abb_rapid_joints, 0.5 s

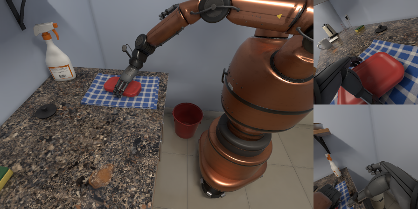R joints -41 33 -31 138 21 -50 63, 509 -82 258, 68 55 -48, 62 -78 -2, 81, tips 13 -10 103, 18 89 104, 3 90 105, -11 90 102. L joints -20 86 -29 52 135 -39 -47, 694 118 21, 36 -12 -92, -26 -97 3, 81, tips 12 26 94, 18 -105 94, 3 -105 96, -10 -105 93. Torso joints 253. Camera 452 728 521, 9 -71 -70, -99 -12 -1
T_ROB_R: MoveAbsJ [-41.3,32.5,-31.1,138.2,20.7,-50.4,62.5], vmax, fine, tool0;
T_ROB_R: g_MoveTo 80.6;
T_ROB_R: Set_thumb [12.5,-10.3,103.3];
T_ROB_R: Set_index [17.8,89.0,104.3];
T_ROB_R: Set_middle [3.3,89.6,105.3];
T_ROB_R: Set_ring [-10.6,89.9,102.2];
T_ROB_L: MoveAbsJ [-20.1,85.8,-29.2,51.6,135.2,-39.2,-46.7], vmax, fine, tool0;
T_ROB_L: g_MoveTo 80.6;
T_ROB_L: Set_thumb [12.2,25.7,94.4];
T_ROB_L: Set_index [18.1,-104.7,94.4];
T_ROB_L: Set_middle [3.1,-105.2,95.5];
T_ROB_L: Set_ring [-10.5,-104.9,92.6];
Set_torso [253.3];

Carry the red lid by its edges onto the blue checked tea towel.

T_ROB_R: MoveAbsJ [-41.3,32.5,-31.1,138.3,20.7,-50.4,62.5], vmax, fine, tool0;
T_ROB_L: MoveAbsJ [-25.3,75.2,-30.1,65.3,132.6,-37.2,-44.1], vmax, fine, tool0;
T_ROB_L: Set_thumb [12.9,26.5,93.6];
T_ROB_L: Set_index [18.0,-104.7,94.5];
T_ROB_L: Set_middle [3.2,-105.5,95.4];
T_ROB_L: Set_ring [-10.4,-105.6,92.5];
